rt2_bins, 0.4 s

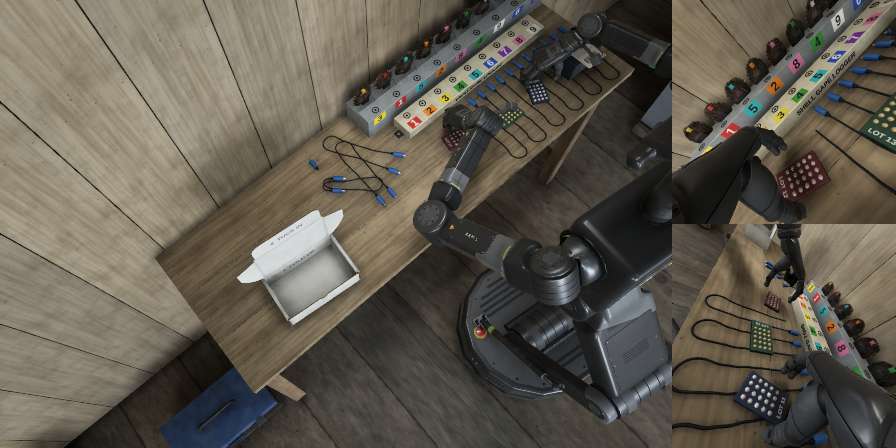R 554 -305 49, 0 0 -100, 39 92 0, 76, tips 15 1 125, 23 92 125, 7 92 125, -10 40 66, -21 39 60. L 552 9 51, 0 0 -100, -99 11 0, 76, tips 15 -1 125, 23 -92 125, 6 -92 126, -10 -40 66, -21 -39 60. Base. Camera -64 706 1484, 37 -14 -92, -54 -84 -9

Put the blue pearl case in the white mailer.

0 129 128 107 128 128 128 53 128 128 128 128 128 128 128 128 128 128 128 128 128 128 128 128 128 107 128 129 128 52 128 128 128 128 128 128 128 128 128 128 128 128 128 128 128 128 128 128
